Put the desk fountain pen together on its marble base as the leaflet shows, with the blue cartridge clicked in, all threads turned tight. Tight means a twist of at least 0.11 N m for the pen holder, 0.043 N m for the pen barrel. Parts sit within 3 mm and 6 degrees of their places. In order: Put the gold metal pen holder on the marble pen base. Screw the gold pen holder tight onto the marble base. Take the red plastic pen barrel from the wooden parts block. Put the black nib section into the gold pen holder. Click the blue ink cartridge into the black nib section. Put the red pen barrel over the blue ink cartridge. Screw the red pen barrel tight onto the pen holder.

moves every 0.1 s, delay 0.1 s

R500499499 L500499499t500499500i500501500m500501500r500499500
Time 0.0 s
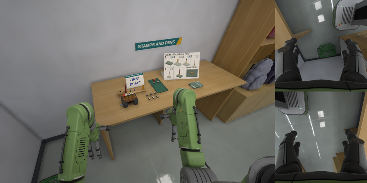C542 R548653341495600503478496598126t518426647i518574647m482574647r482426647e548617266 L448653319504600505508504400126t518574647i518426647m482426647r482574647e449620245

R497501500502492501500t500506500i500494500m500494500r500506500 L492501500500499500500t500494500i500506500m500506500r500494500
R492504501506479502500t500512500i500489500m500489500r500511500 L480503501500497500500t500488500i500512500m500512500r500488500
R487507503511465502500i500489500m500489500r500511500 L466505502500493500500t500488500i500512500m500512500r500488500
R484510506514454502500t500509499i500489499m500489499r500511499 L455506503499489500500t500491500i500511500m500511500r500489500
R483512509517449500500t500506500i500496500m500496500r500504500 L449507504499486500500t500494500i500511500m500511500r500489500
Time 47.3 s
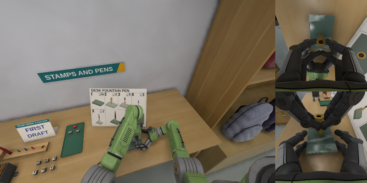C542 R499694341409537484482500598073t518455647i518544647m482546646r482452646e550638282 L496682339500600500482500598018t519517646i518483646m482494642r482506642e466629269

L497499491500559500500
L496499491500560501500
L494499493500560501500
L493499494500560500500
L492499495500560500500
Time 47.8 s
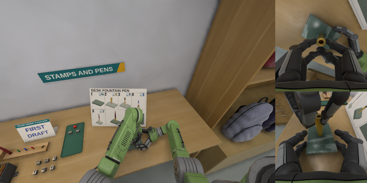C542 R499694341409537484482500598073t518455647i518544647m482546646r482452646e550638282 L494682335500600500578500563018t519516646i518483646m482494642r482506642e464626265

L491499497500560500500
L491499499500560500500
L491499501500558500500
L493499502500551500500
Re500502500 L495499502500541500500e499488502
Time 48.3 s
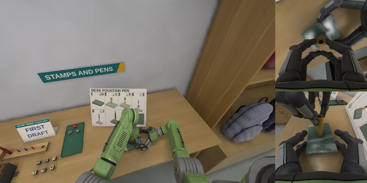C542 R499694341409537484482500598073t518455647i518544647m482546646r482452646e550638282 L490682334500600500592500462018t519517646i518483646m482494642r482506642e462623263

L497499502500525500500
hold
L500499499
hold
L500499499500499500500t500491497i500515495m500505498r500495498
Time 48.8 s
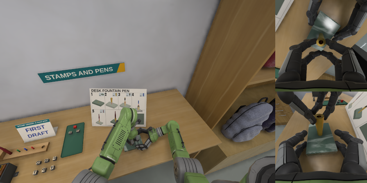C542 R499694341409537484482500598073t518455647i518544647m482546646r482452646e550639282 L488682335500600500571500429018t519516646i518482646m482494642r482506642e461620263

L501499499500494500500t500497499i500505498m500502499r500498499
L502499498500486500500t500501500i500499500m500499500r500501500
L504499497501469500500t500501500i500499500
L506500496501453500500t500502500i500499500m500498500r500502500
L508500497500444500500t500502500i500498500m500497500r500503500
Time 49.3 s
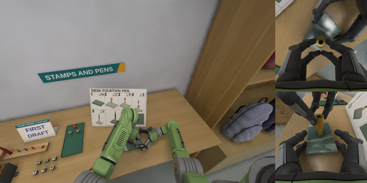C542 R499694341409537484482500598073t518455647i518544647m482546646r482452646e550639282 L490682335500600500589500455022t519518646i518480647m482492643r482507643e462621263

L508500498500442500500t500505500i500496500m500492501r500508501
L508500501500442500500t500504500i500495499m500489502r500511502
L507500502500442500500i500497500m500489503r500511503
L507499504500442499500i500499500m500491503r500509503
L506499505500443500500i500501500
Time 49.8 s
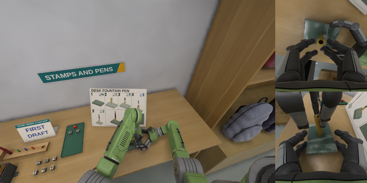C542 R499694341409537484482500598073t518455647i518544647m482546646r482452646e550639282 L494682335500600500584500555031t519523646i518476646m482481645r482519645e464625264

L505500506500443500500i500501500r500503501
L503500507501442500500m500498500
L501499508501442500500m500499500r500501500
L499499508500442500500r500501500
L497500508500442500500
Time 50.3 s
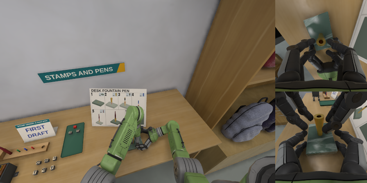C542 R499694341409537484482500598073t518455647i518544647m482547646r482452646e550639282 L496682339500600500496500600031t519523646i518476646m482477646r482523646e466628268

L496500507500442499500
L494499506501443500500
L492499505500443500500
L492500503500442500500
L492500502500444500500
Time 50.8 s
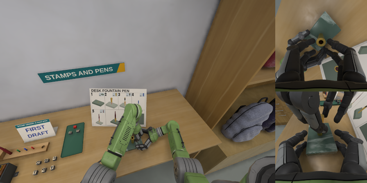C542 R499694341409537484482500598073t518455647i518544647m482546646r482452646e550639282 L493682343500600500412500547031t519523646i518476646m482477646r482523646e466631272

L492500500500451500500
L493499499501460500500
L496499499500476500500
hold
L499500499500499500500
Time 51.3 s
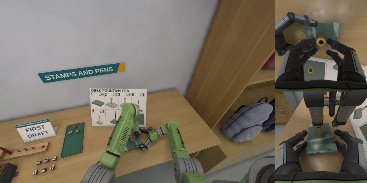C542 R499694341409537484482500598073t518455647i518544647m482547646r482452646e550639282 L490682343500600500402500480031t519523646i518476646m482477646r482523646e464634272

hold
L500500499
Lt500498500i500502500m500502500r500498500
L500499500500501500500t500492500i500508500m500508500r500492500
L500499499500503500500t500496500i500503500m500503500r500497500
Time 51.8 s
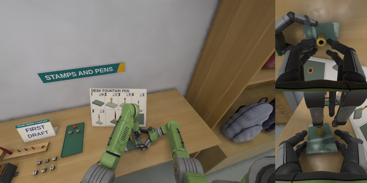C542 R499694341409537484482500598073t518455647i518544647m482546646r482452646e550639282 L490682343500600500402500480029t519522646i518477646m482478646r482522646e464634272

L500499499500505500500t500494498i500510497m500510497r500490497
L500500499500507500500t500487495i500520492m500519492r500480492
L502500500500515500500t500479490i500531485m500529485r500470485
L503499500500524500500i500531485
L505499499500539500500t500481492i500528487m500515493r500485493
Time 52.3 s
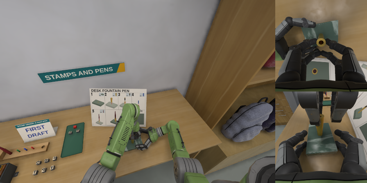C542 R499694341409537484482500598073t518455647i518544647m482547646r482452646e550639281 L491682343499600500400499498018t519516645i518483646m482494641r482505641e465633272

L507499498500552500500t499488496i500519493m500506499r500494498
L508499497500558500500t499487495i500521492m500508498r500492497
L507499495500560500500t499484494i500524490m500512495r500489495
L506499493500560500500t500482492i500528487m500515492r500485492
L504499492500560500500t500480491i500530485m500517490r500483490
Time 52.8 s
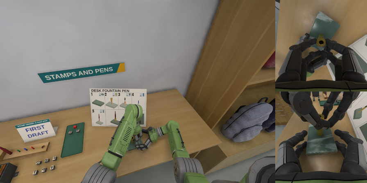C542 R499694341409537484482500598073t518455647i518544647m482547646r482452646e550639282 L495682341499600500440500580018t519516646i518482646m482495642r482506642e466631271

L503500491500560500500t500479490i500532484m500518489r500481489
L501500491500559500500
L500499492500552500500m500518490
L499499493499543500500
L499499495499534500500
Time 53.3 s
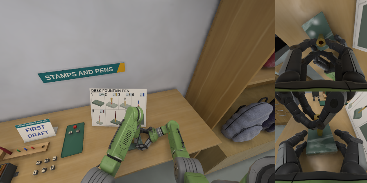C542 R499694341409537484482500598073t518455647i518544647m482546646r482452646e550639282 L495682337500600500535500594017t519516646i518483646m482495642r482505642e465629267

L499499496500528500500
L499499496500526500500
L498499496500525500500
L498499496500525500500
L498499496500525500500
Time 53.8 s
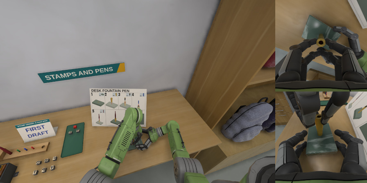C542 R499694341409537484482500598073t518455647i518544647m482546646r482452646e550639281 L494682336500600500576500565017t519516646i518483646m482495642r482505642e464628265

L497499497500525500500
L497499497500525500500
L497499497500525500500
L497499497500526500500
L497499497499526500500
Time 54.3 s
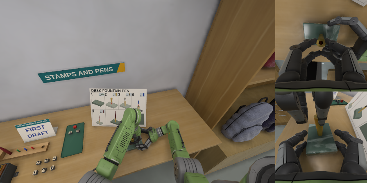C542 R499694341409537484482500598073t518455647i518544647m482546646r482452646e550639281 L493682335500600500597500525016t520516646i518483646m482495642r482505642e463627264

L497499497499525500500
L497499498500525500500
L497499498500522500500
L500500499500503500500
L502500498500484499500
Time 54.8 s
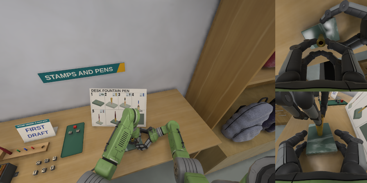C542 R499694341409537484482500598073t518455647i518544647m482546646r482452646e550639281 L491682335499600500599501485016t520515646i518483646m482495642r482505642e463625263

L502499497500484499500
Li501531484
L501500497500498500500i501531484
Li501531484
Li501531484
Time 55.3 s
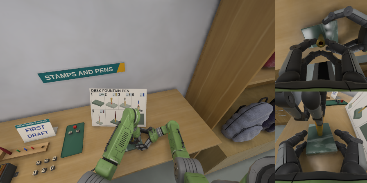C542 R499694341409537484482500598073t518455647i518544647m482546646r482452646e550639281 L492682335500600500600500501016t519515646i518483646m482495642r482505642e463626263

L500499497500500500500i501531484
L499499497499508500500i501531484
L497499497499518500500i501532484
L496499497500523500500i501532484
L496500497500523500500i501531484
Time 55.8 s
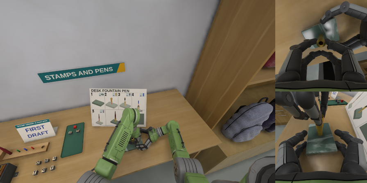C542 R499694341409537484482500598073t518455647i518544647m482546646r482452646e550639281 L491682335500600500599500484016t520515646i518483646m482495642r482505642e463625263

L497500498500520500500i501531484
L497499498499518500500i502531484
L497499497499517500500i502531484
L497500496500512500500i502530484
L499500495500496500500i502529484
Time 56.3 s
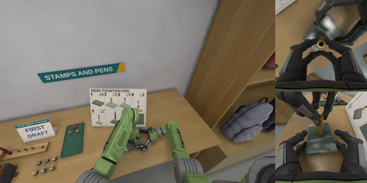C542 R499694341408537484482499598073t518455647i518544647m482546646r482451646e550639281 L490682335499600500588501452013t520514645i518485646m482495642r482505642e462624263

L501500494500481499500i502529484
L501500494499483499500i502529484
L500500495499492500500t498481491i502529484
L499500495i503529484
Li503529484
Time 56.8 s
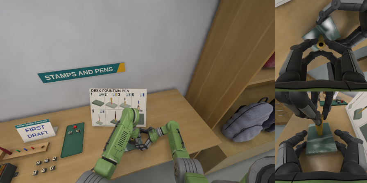C542 R499694341408537484482499598073t518455647i518544647m482546646r482451646e550639281 L490682335500600500594501467013t519514645i518485646m482495642r482505642e462624263

Rt500496500i500504500m500463493r500540493 Lt499486494i502522490m500514493r500486493
Rt500490500i500510500m500469496r500535496 Lt500495498i501508497m500505498r500495498
Rt500489500i500512500m500473498r500532498 L498500495500498500500t500501500i500499500m500499500r500501500
Rm500475499r500531498 Lt500501500i500499500m500499500r500501500
R500503497m500476499r500530498 L499500495499498500500t500501500i500499500m500498500r500502500
Rm500478499r500528498 L499498496t500501500i500500499m500498500r500502500
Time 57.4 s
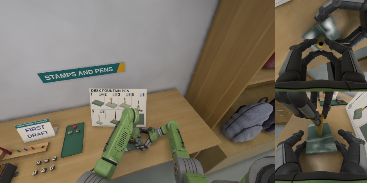C542 R499694341409537483482499598094t518445647i518555647m482546647r482451647e550639281 L490682335499600501595501468019t519517646i518482647m482493643r482507643e462624262

R499502498m500479499r500526498 L499496498t500505500i500497499m500492501r500508501
R499502498m500481500r500524499 L499492499t500510499i500494499m500486502r500513502
Rm500482500r500523500 L498486501500497500500t499509500i500493500m500486503r500514503
Rm500484500r500521500 L494476504500487500500t499504501i500495501m500489503r500511503
R499501498m500486500r500519500 L487470509500474500500i500498501m500493502
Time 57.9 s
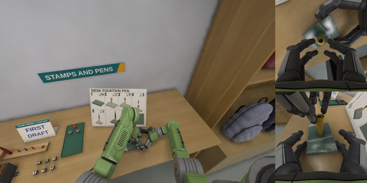C542 R499694341409537484482500598096t518444647i518556647m482548648r482452648e550639281 L490678335499600500596500470034t519526646i518476646m482482644r482518644e462623263

Rm500487500r500518500 L476473517500460500500t500499500r500504501
Rm500489500r500516500 L467481523500451500500i500501500
Rm500490500r500514500 L462489527500448500500
Rm500492499r500513499 L461493528500447500500
R499500498m500494499r500511499 L461495528500447500500
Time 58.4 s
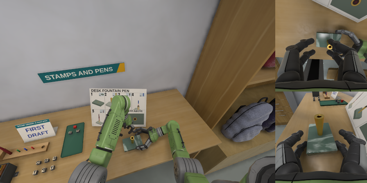C542 R499694341409537483482500598096t518444647i518556647m482548648r482452648e550639281 L477667344500600500592500540036t518526646i518474647m482475646r482525646e459619271

Rm500495499r500510499 L461496528501447501500
Rm500497500r500508500 L461496528501447501500
Rm500498500r500506500 L463495527501449500500
Rm500499500r500505500 L470495521501461500500
Rm500501500r500503500 L479495514500476501500
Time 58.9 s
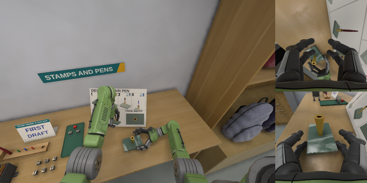C542 R499694341409537483482500598096t518444647i518556647m482549647r482452647e550639281 L458665359500600499520501598036t518526646i518474647m482475646r482525646e453618284

Rm500501500r500502500 L489496507500489501500
Rm500502500r500501500 L496498502
Rm500503500r500499500 L499500498501500500500
Rm500505500r500498500
Rr500497500
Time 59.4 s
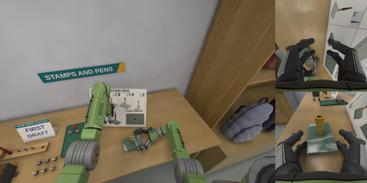C542 R499694340409537483482500598096t518444647i518556647m482552647r482451647e550639280 L452664363500600499498501600036t518526646i518474647m482475646r482525646e450616288

Rr500495500
Rr500495500
Rm500501499r500496499
Rr500497499
hold
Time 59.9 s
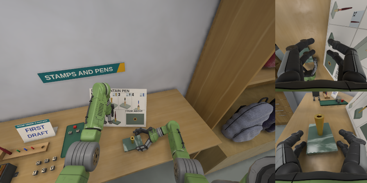C542 R499694340409537483482500598096t518444647i518556647m482556647r482445647e550639280 L452664363500600500498500600036t518526646i518474647m482475646r482525646e450617287

Rm500501500r500499500 L500499499
hold
R500497499t500505499i500496499m500494500r500506500 Lt500496500i500505499m500504500r500496500
R502493499t500511500i500490500m500488500r500511500
R503490499t500511500i500489500m500488500r500512500 Lt500498500i500501500m500501500r500499500
R504488500t500508500i500488500m500488500r500512500 Lt500495499i500508498m500508498r500492498
R504483500500501499500t500504500i500488500m500500501r500501500 Lt500499500i500501500m500501500r500499500
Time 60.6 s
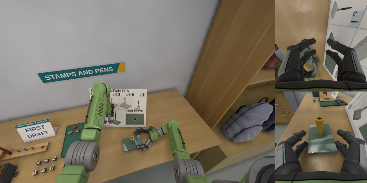C542 R500692340409537483482500598080t518453647i518549647m482550646r482451646e550639279 L452664363500600500498500600029t518522646i518478646m482478646r482522646e451617287

R504475501500503498500t500503500i500488500m500502500r500499500 Lt500494499i500509498m500509498r500491498
R499467503500506495500t500505500i500488500m500506500r500495500 Lt500501501i500498501m500498501r500502501
R491462506499509493500t500506500i500488500r500497500
R482462509499511492500t500510500i500488500
R475468512500513492500t500512500i500489500
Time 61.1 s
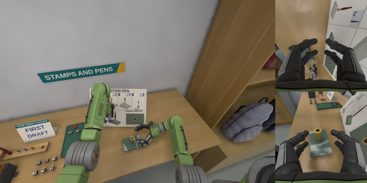C542 R500679343410544491491501600056t518460647i518532647m482549647r482452647e549637272 L452664363500600500498500600023t518520646i518481646m482481646r482519646e450617287

R468479515500514492500t500512500i500495500
R464492517500514493500t500512500i500496500
R466499517501513494500t500506498i500490497m500488499r500512499
R474501513501509496500t500502500i500498500m500499500r500502500
R484500508501505498500t500502500m500494500r500506500
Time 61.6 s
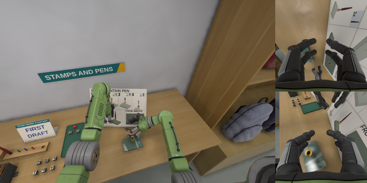C542 R484670352418556511514501599028t518477647i518521646m482548647r482453646e545636268 L452664363500600500498500600026t518521647i518479646m482480646r482521646e451616288

Rm500493500r500507500
R499500499501501500500m500488500r500512500
Rm500488500r500512500
R500499499m500488500r500512500
Rm500488500r500512500
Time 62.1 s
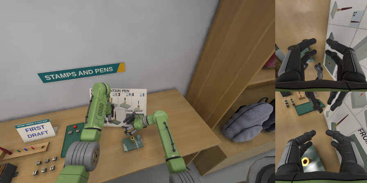C542 R480670354419557516519500598026t518479647i518520647m482535647r482466646e543636267 L452664363500600500498500600026t518521647i518479646m482480646r482521646e451617288

Rm500488500r500510500
R500500499t500511496i500485494m500486496r500513496 B500503501
Rt500501500i500501500m500501500r500499500 B500508502
Rt500498501i500502501m500499501r500500501 B501516504
Rt500494502m500502502 B501525507
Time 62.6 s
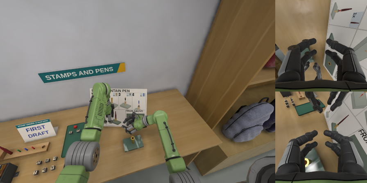C542 R480670354419557516519500598012t518485645i518513644m482519645r482482645e542636267 L451664363500600500498500600026t518521647i518479646m482480646r482521646e449617287

B502533510
Rr500501500 B502540511
B502546513
B502551515
B502556516
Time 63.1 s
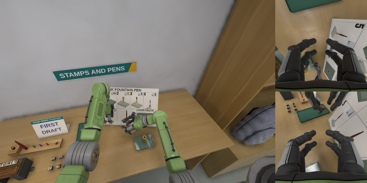C542 R480670354419557516519500598025t518479647i518520647m482521647r482479647e543636267 L451664363500600500498500600026t518521647i518479646m482480646r482521646e450617287

B503560517
B502563518
B502566519
B502568519
B503568520
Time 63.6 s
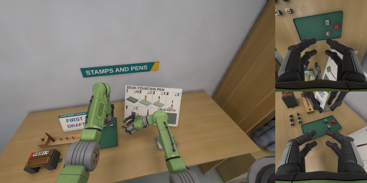C542 R480670354419557516519500598025t518479647i518520647m482521647r482479647e543636267 L452664363500600500498500600026t518521647i518479646m482480646r482521646e450617287

B503567519
B503566519
B502563518
B502560517
B502556516
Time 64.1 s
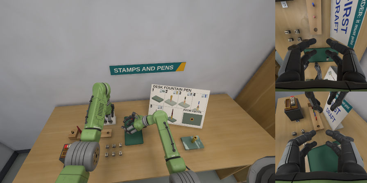C542 R480670354420557516519500598025t518479647i518520647m482521647r482479647e544636267 L452664363500600500498500600026t518521647i518479646m482480646r482521646e451617287

B502551515
B502544513
B502538511
B502531509
B501524507
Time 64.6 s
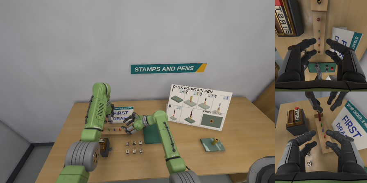C542 R481670354420557516519500598025t518479647i518520647m482521647r482479647e545636268 L453664363500600500498500600026t518521647i518479646m482480646r482521646e452617288

B501515504
B500508502
hold
hold
hold
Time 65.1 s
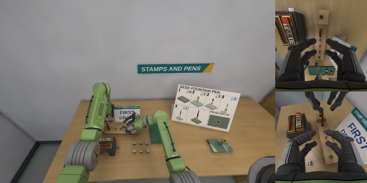C542 R481670354420557516519500598025t518479647i518520647m482521647r482479647e544636268 L453664363500600500498500600026t518521647i518479646m482480646r482521646e452617288

hold
hold
hold
hold
hold
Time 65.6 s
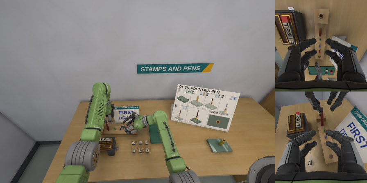C542 R480670354419557516519500598025t518479647i518520647m482521647r482479647e543636268 L452664363500600500498500600026t518521647i518479646m482480646r482521646e451617288

hold
L497498500500488500500
L493498502501478500500
L493498501501482500500
hold
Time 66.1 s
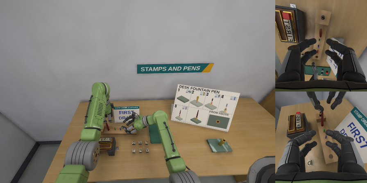C542 R480670354419557516519500598025t518479647i518520647m482521647r482479647e543636268 L450664364500600500483500598026t518521647i518479646m482480646r482521646e450617288

hold
L501499499
L501501499
L500509498
L500518497
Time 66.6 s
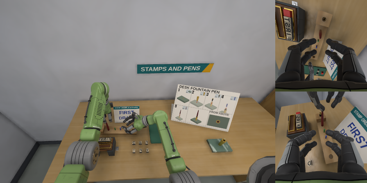C542 R480670354419557516519500598025t518479647i518520647m482521647r482479647e543636268 L450664364500600500477500597026t518521647i518479646m482480646r482521646e450617288

L500526497
L500529498
L500528499
L500523499
L500519499
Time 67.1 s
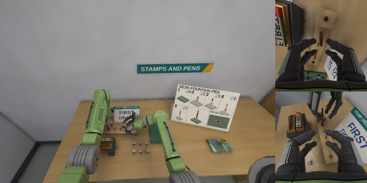C542 R480670354419557516519500598025t518479647i518520647m482521647r482479647e543636268 L450677364500600500477500597026t518521647i518479646m482480646r482521646e450623287

L500516499
L500511499
L500507498
L500503498
L500501498
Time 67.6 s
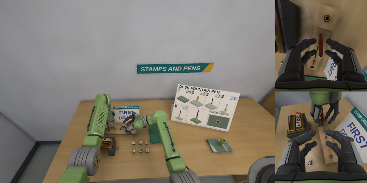C542 R480670354419557516519500598025t518479647i518520647m482521647r482479647e543636268 L450684364500600500477500597026t518521647i518479646m482480646r482521646e450626286

hold
hold
L500499499500499500500t500495500i500504500m500504500r500495500
L500499499500498500500
L500499499500498500500t500495500i500505500m500504500
L500499499500498500500t500495500i500505500m500504500r500495500
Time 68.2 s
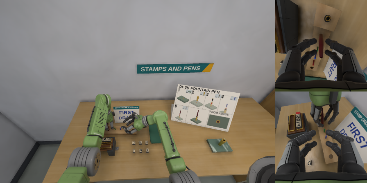C542 R480670354419557516519500598025t518479647i518520647m482521647r482479647e543636268 L450685364500600500475500597020t518517647i518481646m482482646r482518647e450626286

L500499500500497500500t500495500i500504500m500504500r500495500
L500499499500497500500t500495500i500505500m500504500r500495500
L500499499500498500500i500502500m500504500r500495500
L499499499500498500500t500500499i500500499m500504500r500495500
L499500500500498500500t500500499i500500499m500504500r500495500
